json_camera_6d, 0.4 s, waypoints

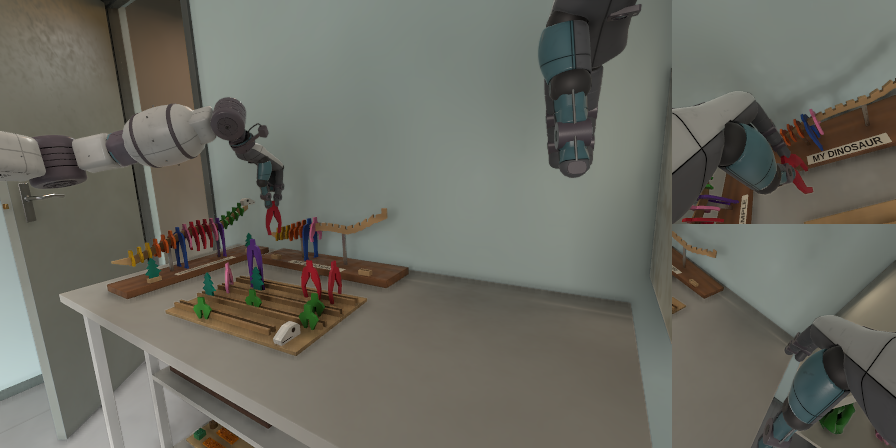R 234 -69 352, 6 98 18, 51 -19 84, 119, tips 21 -14 152, 30 130 154, 6 130 155. L -184 -66 1010, 6 98 19, -41 20 -89, 1, tips 21 -43 153, 25 -73 155, 9 -54 81. Base. Camera 338, -6 -98 -18
{"right": {"position": [0.234, -0.069, 0.352], "rotation": [-0.859, -0.039, 0.510, 0.508, -0.190, 0.840], "gripper": 0.119, "thumb": [0.021, -0.014, 0.152], "index": [0.030, 0.130, 0.154], "middle": [0.006, 0.130, 0.155]}, "left": {"position": [-0.184, -0.066, 1.010], "rotation": [0.908, 0.026, -0.418, -0.415, 0.200, -0.888], "gripper": 0.001, "thumb": [0.021, -0.043, 0.153], "index": [0.025, -0.073, 0.155], "middle": [0.009, -0.054, 0.081]}, "base": [0.000, 0.000, 0.000]}

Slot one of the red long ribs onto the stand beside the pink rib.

{"right": {"position": [0.234, -0.069, 0.352], "rotation": [-0.859, -0.041, 0.510, 0.508, -0.191, 0.840], "gripper": 0.119, "thumb": [0.021, -0.014, 0.152], "index": [0.030, 0.130, 0.154], "middle": [0.006, 0.130, 0.155]}, "left": {"position": [-0.102, -0.119, 1.042], "rotation": [0.879, 0.037, -0.476, -0.472, 0.221, -0.854], "gripper": 0.000, "thumb": [0.022, -0.050, 0.150], "index": [0.026, -0.064, 0.152], "middle": [0.009, -0.056, 0.079]}, "base": [0.000, 0.000, 0.000]}
